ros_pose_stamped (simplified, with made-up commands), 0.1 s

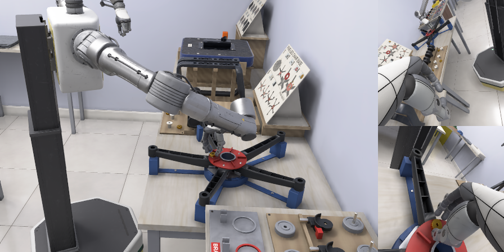R 463 -430 884, 2 1 -100, -38 93 0, 26, tips 15 30 134, 26 71 135, 7 72 135, -11 43 68. L 366 578 1093, 0 0 -100, -17 99 0, 4, tips 17 -36 122, 19 -66 124, 7 -47 80, -11 -43 71. Base. Camera -117 -1516 1620, 36 81 -46, 92 -38 4
right_pose: {position: {x: 0.4629, y: -0.4303, z: 0.8842}, orientation: {x: -0.192, y: 0.981, z: 0.004, w: 0.010}}
right_gripper: {position: 0.0256}
right_thumb: {thumb_x: 0.0152, thumb_y: 0.0301, thumb_z: 0.1337}
right_index: {index_x: 0.0260, index_y: 0.0714, index_z: 0.1351}
right_middle: {middle_x: 0.0069, middle_y: 0.0723, middle_z: 0.1351}
right_ring: {ring_x: -0.0106, ring_y: 0.0434, ring_z: 0.0676}
left_pose: {position: {x: 0.3661, y: 0.5783, z: 1.0926}, orientation: {x: 0.085, y: -0.996, z: 0.000, w: 0.001}}
left_gripper: {position: 0.0039}
left_thumb: {thumb_x: 0.0173, thumb_y: -0.0361, thumb_z: 0.1223}
left_index: {index_x: 0.0186, index_y: -0.0657, index_z: 0.1237}
left_middle: {middle_x: 0.0072, middle_y: -0.0469, middle_z: 0.0800}
left_ring: {ring_x: -0.0108, ring_y: -0.0431, ring_z: 0.0713}
base: {forward: 0.0000, left: 0.0000, turn_left: 0.000}

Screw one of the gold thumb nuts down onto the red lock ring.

right_pose: {position: {x: 0.4638, y: -0.4300, z: 0.8851}, orientation: {x: -0.370, y: 0.929, z: 0.001, w: 0.003}}
right_gripper: {position: 0.0265}
right_thumb: {thumb_x: 0.0153, thumb_y: 0.0298, thumb_z: 0.1337}
right_index: {index_x: 0.0260, index_y: 0.0724, index_z: 0.1351}
right_middle: {middle_x: 0.0069, middle_y: 0.0724, middle_z: 0.1350}
right_ring: {ring_x: -0.0106, ring_y: 0.0436, ring_z: 0.0706}
left_pose: {position: {x: 0.3657, y: 0.5789, z: 1.0924}, orientation: {x: 0.085, y: -0.996, z: 0.001, w: 0.000}}
left_gripper: {position: 0.0036}
left_thumb: {thumb_x: 0.0171, thumb_y: -0.0360, thumb_z: 0.1223}
left_index: {index_x: 0.0183, index_y: -0.0653, index_z: 0.1236}
left_middle: {middle_x: 0.0071, middle_y: -0.0470, middle_z: 0.0803}
left_ring: {ring_x: -0.0108, ring_y: -0.0433, ring_z: 0.0710}
base: {forward: -0.0001, left: 0.0000, turn_left: 0.000}
